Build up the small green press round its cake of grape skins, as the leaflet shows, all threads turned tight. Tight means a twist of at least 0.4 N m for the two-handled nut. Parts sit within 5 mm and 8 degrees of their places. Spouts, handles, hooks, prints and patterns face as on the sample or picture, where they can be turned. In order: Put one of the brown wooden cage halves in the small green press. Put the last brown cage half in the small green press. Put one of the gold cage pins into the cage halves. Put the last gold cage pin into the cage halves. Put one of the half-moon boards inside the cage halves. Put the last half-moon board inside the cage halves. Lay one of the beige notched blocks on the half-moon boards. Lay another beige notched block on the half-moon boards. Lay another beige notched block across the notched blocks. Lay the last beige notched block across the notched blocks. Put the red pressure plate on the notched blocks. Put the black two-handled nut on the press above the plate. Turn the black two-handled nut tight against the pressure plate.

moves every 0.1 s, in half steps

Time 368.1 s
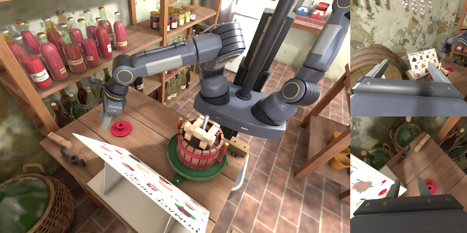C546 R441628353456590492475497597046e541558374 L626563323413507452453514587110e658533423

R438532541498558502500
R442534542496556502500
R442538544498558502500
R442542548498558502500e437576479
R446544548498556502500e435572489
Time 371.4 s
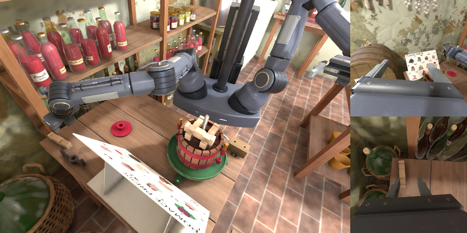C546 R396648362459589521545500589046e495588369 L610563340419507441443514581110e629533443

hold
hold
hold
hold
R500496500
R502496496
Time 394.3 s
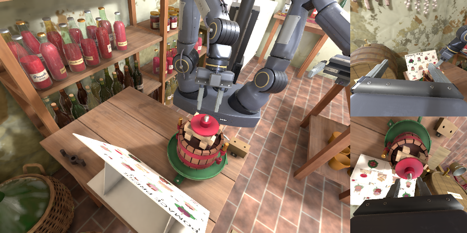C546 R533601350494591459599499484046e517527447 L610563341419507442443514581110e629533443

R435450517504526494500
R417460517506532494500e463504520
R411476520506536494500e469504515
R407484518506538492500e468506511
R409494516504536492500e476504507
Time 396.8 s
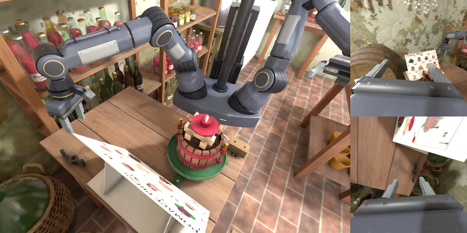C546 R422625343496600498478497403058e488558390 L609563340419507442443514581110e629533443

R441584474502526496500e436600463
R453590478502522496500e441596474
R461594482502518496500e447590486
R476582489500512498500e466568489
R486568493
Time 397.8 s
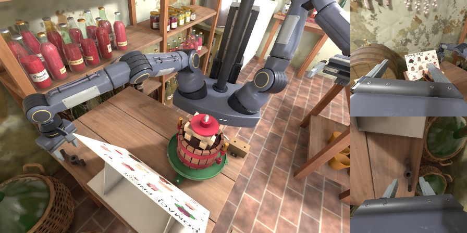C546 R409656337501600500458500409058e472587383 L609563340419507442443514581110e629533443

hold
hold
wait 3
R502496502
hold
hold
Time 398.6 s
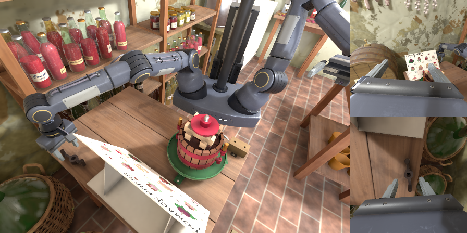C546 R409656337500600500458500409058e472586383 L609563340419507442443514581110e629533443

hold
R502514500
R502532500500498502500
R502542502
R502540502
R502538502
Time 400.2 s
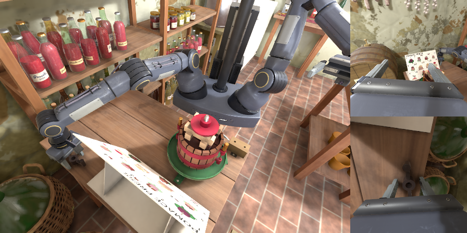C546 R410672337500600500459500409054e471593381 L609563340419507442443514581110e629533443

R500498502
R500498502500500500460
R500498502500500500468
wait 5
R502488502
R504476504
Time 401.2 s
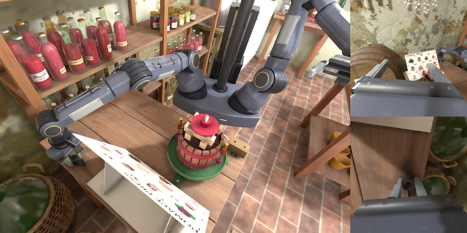C546 R410672337500600500459500409032e471593381 L609563340419507442443514581110e629533443

R512454509
R521438519e530440499
R537422534e548412502
R552420548e559398512
R562424553
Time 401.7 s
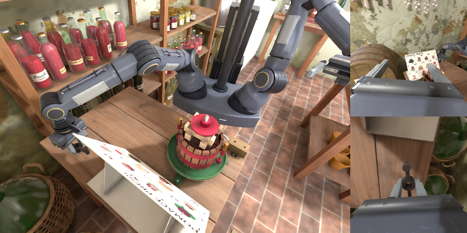C546 R417657344500600500459499409032e481573382 L609563340419507442443514581110e629533443

R566430555
R570434553
R576436553
R580438551e568426545
R582438547e568432549
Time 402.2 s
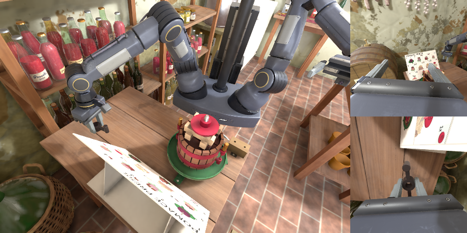C546 R436640358500600500459499409032e498550393 L609563340419507442443514581110e629533443

R584442541e566438555
R588442538e565442563
R589444534e563448567
R591444528e561456570
R593446520e561464570
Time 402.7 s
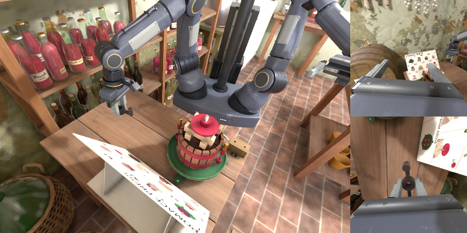C546 R459626367500600499459499409032e515535411 L609563340419507442443514581110e629533443

R595448514e557472566
R596448508e557478562
R598448502500502500500e556484556
R598450494e556490546
R600452486e554496538
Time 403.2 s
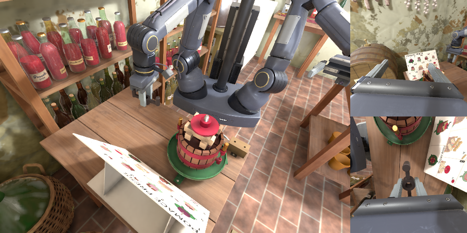C546 R484614369500600500459500409032e530529427 L609563340419507442443514581110e629533443

R601456478e553502528
R597460474e549506516
R597460468e548508506
R595464462e544512496
R596468454e543516486
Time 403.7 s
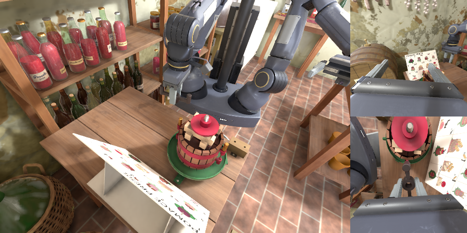C546 R510604361500600500459500409032e543531431 L610563340419507442443514581110e629533443

R590472452e541518478
R588478448e541520470
R584486446e537522464
R562496457e527518469
R539504474
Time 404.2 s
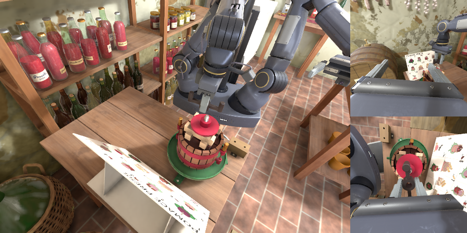C546 R532599348499600500459500409032e553536424 L610563340419507442443514581110e629533443

R517506487
R506506496
hold
R500500502
hold
hold
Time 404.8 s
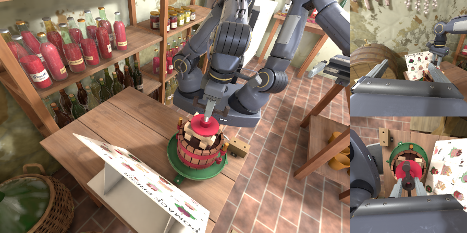C546 R535601346500600500459500409032e554537422 L610563340419507442443514581110e629533443

hold
hold
hold
R496498502
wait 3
R498506502
R498516504
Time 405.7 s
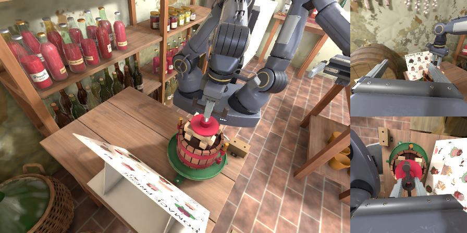C546 R535603346500600500459500409032e554537422 L610563340419507442443514581110e629533443

R498518502500500502500
R500512502
R500510502
R500510502
R498510502
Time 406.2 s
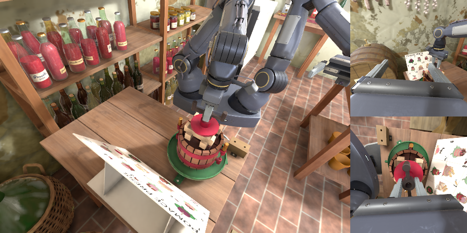C546 R535607346499600500459500409032e555538421 L610563340419507442443514581110e629533443

R498508502
R498504502500500500500
hold
hold
R498502502500514500500e512508498
R498500502500532500500
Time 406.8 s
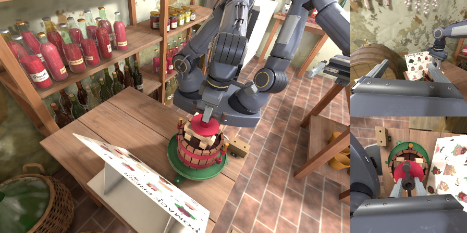C546 R535607346499600500456500410032e556538421 L610563340419507442443514581110e629533443

R498500502500564500500
R498500502500594500500e544526488
R498500502498606500500
R498500504498608500500e547536484
R500500504498610502500
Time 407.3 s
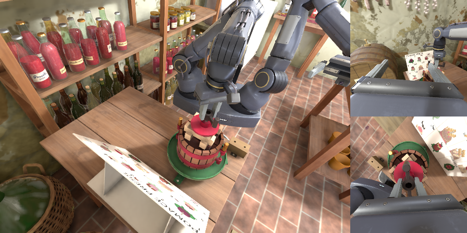C546 R534607346500600501402500479032e566545418 L610563340419507442443514581110e629533443

R500500504498610502500
R500500504498602502500e537538484
R500500504498592502500
R502500504498558502500
hold
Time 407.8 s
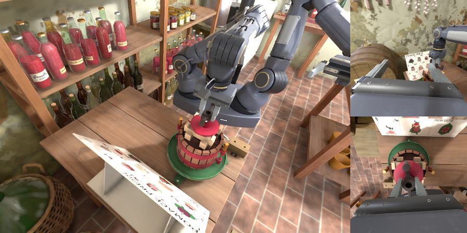C546 R534608346500600501413500550032e573553413 L610563340419507442443514581110e629533443

hold
hold
R502502504500500502512
hold
hold
hold
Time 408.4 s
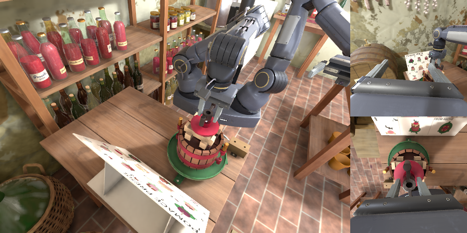C546 R535608346500600501414499551044e573553414 L610563340419507442443514581110e629533443

R498498502498498502500
hold
R498492502
R498484502
R498474502
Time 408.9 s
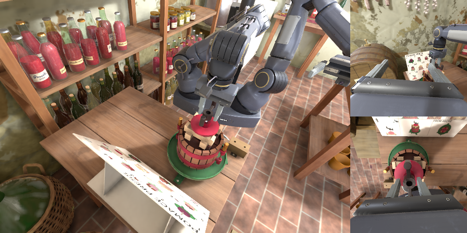C546 R535606346499600500413499550044e573553414 L610563340419507442443514581110e629533443

R498466502e494494498
R494470510
R487486525
R480496541500500500460
R472498557500500500460
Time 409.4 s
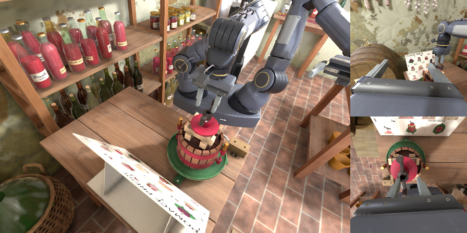C546 R532601352499600500413499550044e573550417 L610563340419507442443514581110e629533443

R482500557500500500460
R504502544e515500533
R523502527
R533502513502500500470
R532500505
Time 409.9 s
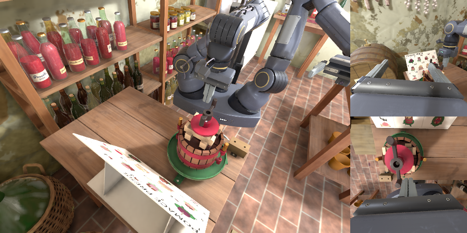C546 R535602360499600500413499550000e576550426 L610563340419507442443514581110e629533443

R530500499
R534500493
R541500484
R547500464e513520481
R551500436e506524454
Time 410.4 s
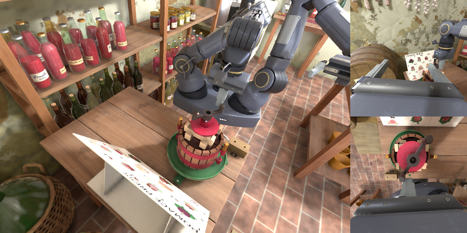C546 R546602355499600501413499550000e579553425 L610563341419507442443514581110e629533443

R537502418e493522434
R507502416e479516427
R471500423e465510425
R439500426e451504424
R422500445e447500436
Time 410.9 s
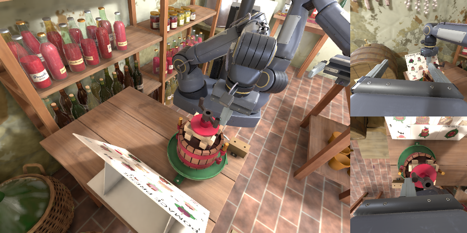C546 R542602333499600501413499550000e572556406 L610563340419507442443514581110e629533443

R415500471498500500500e456496458
R414500506e469490483
R415498534e478480505
R424498557e491476522
R445498576e506474540
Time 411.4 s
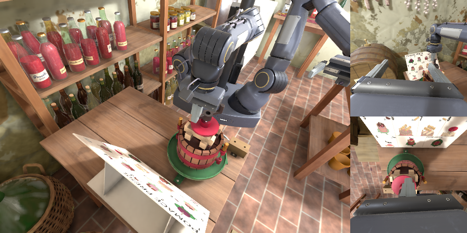C546 R521602339499600500413499550000e564553402 L610563340419507442443514581110e629533443

R475500585e520478553
R499500584e529482563
R527498581e539490570
R557498576e549502578
R576500559e551512572
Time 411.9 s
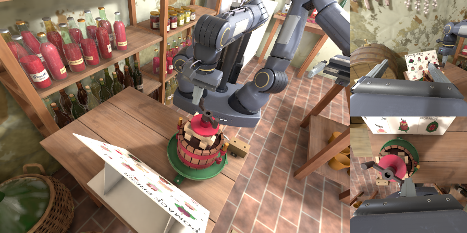C546 R527603360499600500413499550000e573549420 L610563340419507442443514581110e629533443

R581500531e546522548
R582500499e543532520
R581500471e532534495
R572500445e515528471
R551502428e498518450
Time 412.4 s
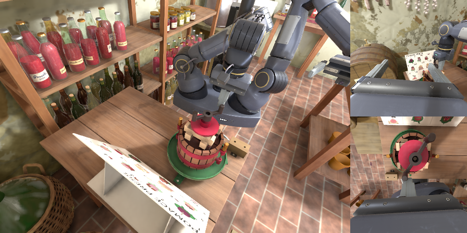C546 R548603354498600501413498550000e582556424 L610563341419507442443514581110e629533443

R525502419e483514435
R499502418e473510427
R469500427e463506429
R443500434e453502430
R430500453e454498444
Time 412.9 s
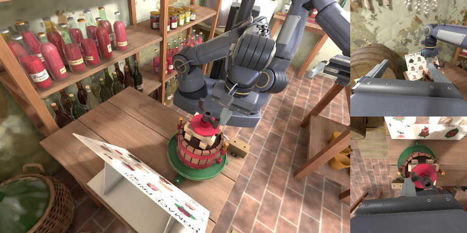C546 R542603334499600501413499550000e574559406 L610563340419507442443514581110e629533443

R433500479e467496465
R446498496
R458498506
R474498507
R486500507
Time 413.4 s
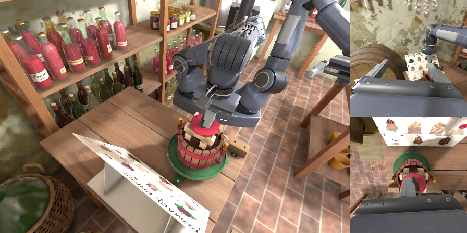C546 R532603333499600501413499550000e568557401 L610563340419507442443514581110e629533443

hold
hold
hold
R488498504
R476498511
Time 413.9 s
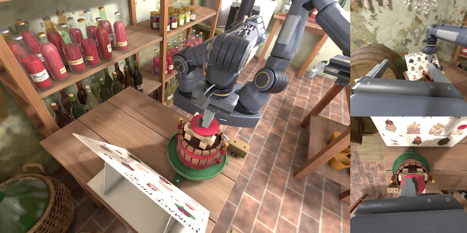C546 R531603333499600500413499550000e568557401 L610563340419507442443514581110e629533443

R461498520
R451500534e494490506
R450500558
R461500578
R487498585
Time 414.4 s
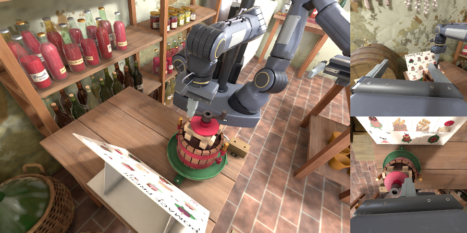C546 R519604347499600500413499550000e568553406 L610563340419507442443514581110e629533443

R513498580e534490559
R543498572e547504564
R565500563e551510570
R576500543e547516560
R579500515e538520540
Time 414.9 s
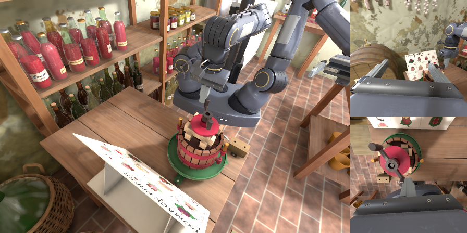C546 R533604362499600500413499550000e579553423 L610563341419507442443514581110e629533443

R578500487e527522517
R571500467e518522495
R560500443e507520470
R543502426e486504455
R519502419e468490445
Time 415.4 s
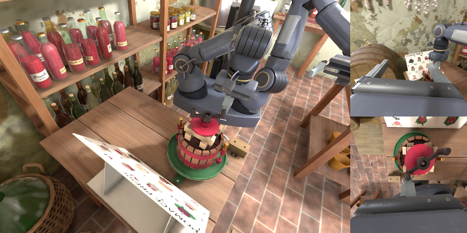C546 R550604349498600501413498550000e582558420 L610563340419507442443514581110e629533443

R493500424e461494440
R465498425e457500430
R443500432e451504428
R426500451e452500442
R419500477e458496460
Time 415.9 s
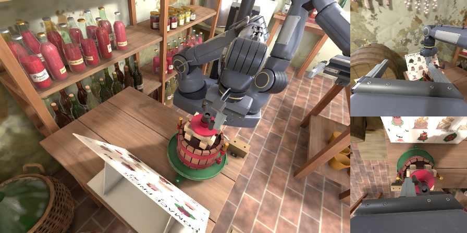C546 R537604332499600501413499550000e571558403 L610563340419507442443514581110e629534443

R420498503e469488479
R427500523e480484497
R432500551e491478516
R441500572e503476534
R467498581e516478547
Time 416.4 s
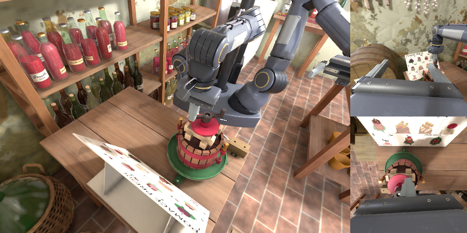C546 R520604342499600500413499550000e566553404 L610563340419507442443514581110e629533443

R493498576e524484553
R515498567e528490555
R524500557e530496551
R532500545e528500543
R533500533e526504537
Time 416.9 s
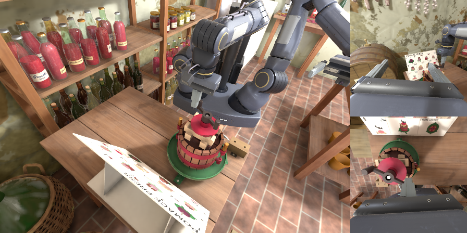C546 R525605357499600500413499550000e573551417 L610563340419507442443514581110e629533443

R535498525e523506531
R531498517
R520500509
hold
R500500502
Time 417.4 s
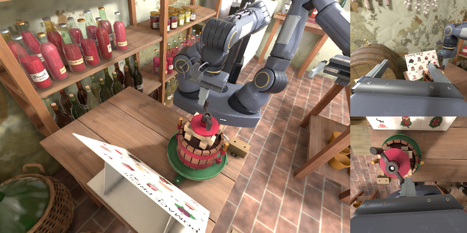C546 R531605360499600500413499550000e577552423 L610563340419507442443514581110e629533443

hold
R502498502
R516500503
R534500505
R540500500
R534500495
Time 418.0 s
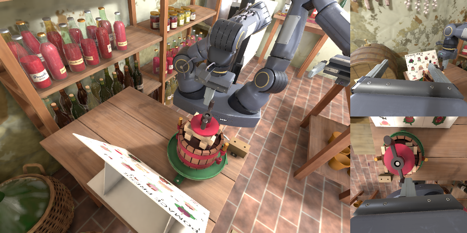C546 R536605360499600500413499550000e579553425 L610563340419507442443514581110e629533443

R520500495
hold
R500498502
hold
R502498500
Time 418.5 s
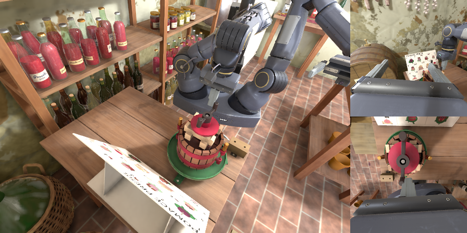C546 R539605359499600501413499550000e580553425 L610563340419507442443514581110e629533443

R512500496e508508498
R524500491e510512496
R527500483e508512492
R523498479
R513498485
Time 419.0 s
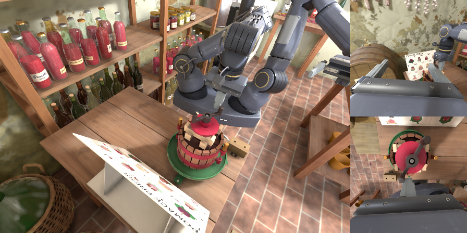C546 R544605356499600501413499550000e581556424 L610563340419507442443514581110e629533443

hold
hold
R498500502
R500500498
R509500484
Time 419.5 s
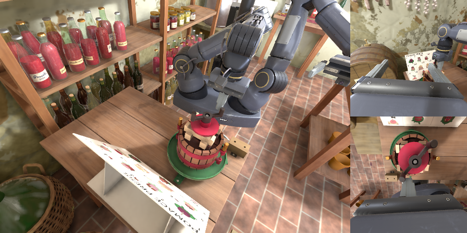C546 R545605354499600500413499550000e581556423 L610563341419507442443514581110e629533443

R517500467
R514500459
R504498462
R499498478
hold
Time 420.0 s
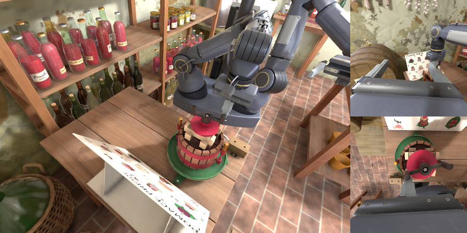C546 R548605346499600501413499550000e579557417 L610563340419507442443514581110e629533443

hold
hold
R496500490
R495500480e497508480
R493500474
R491500474
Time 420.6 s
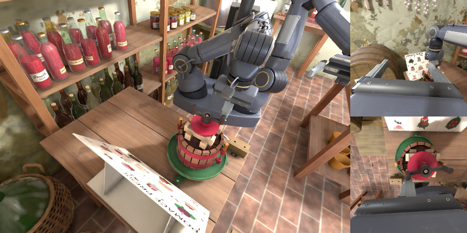C546 R548605345499600502413498550000e579558414 L610563341419507442443514581110e629533443

R493500476
hold
R493500480
hold
R493500482
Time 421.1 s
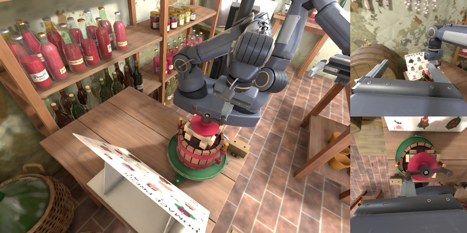C546 R547605344499600503414498550000e578558413 L610563341419507442443514581110e629533443

R496496494
R498490506
R500468510
R498450512e483474517
R498462508e467458519
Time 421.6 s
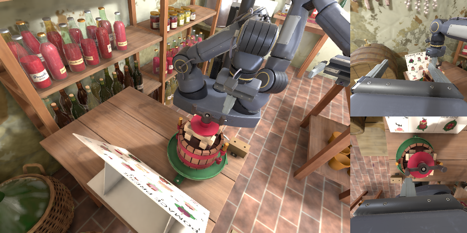C546 R548598345499600501413499550000e577555416 L610563340419507442443514581110e629533443

Re457450524
Re451450524
Re449454520
Re445456516
Re443460514
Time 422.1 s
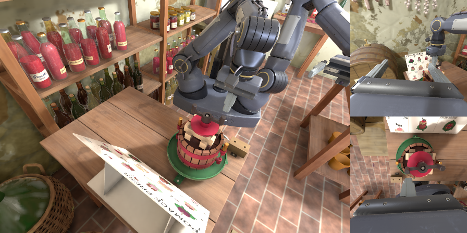C546 R548597345499600501413499550000e564542421 L610563340419507442443514581110e629533443

Re442464510
Re442470506
Re440472504
Re440476502
Re440480500
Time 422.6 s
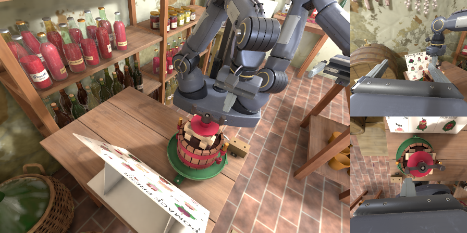C546 R548597346499600501413499550000e548534423 L610563340419507442443514581110e629533443

R496492506500500500540e446484502
R495466524500500500540e457482522
R494446550500500500540e466478547
R491448578500500500540e461476574
R488464597500500500540e450478588
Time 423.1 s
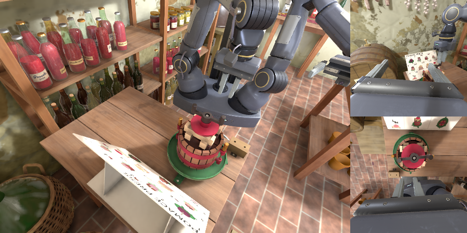C546 R546588357499600500413499550031e537529432 L610563340419507442443514581110e629533443

R486470603500500500527
R488474597
R489480577
R492486554
R495492528
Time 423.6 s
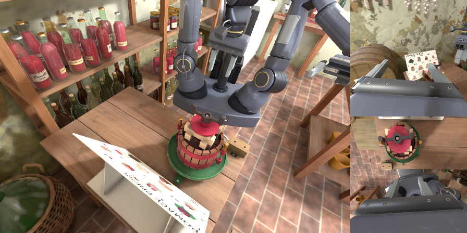C546 R544583376499600500413499550050e520527451 L610563341419507442443514581110e629533443

R498496512
hold
hold
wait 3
R500500500
hold
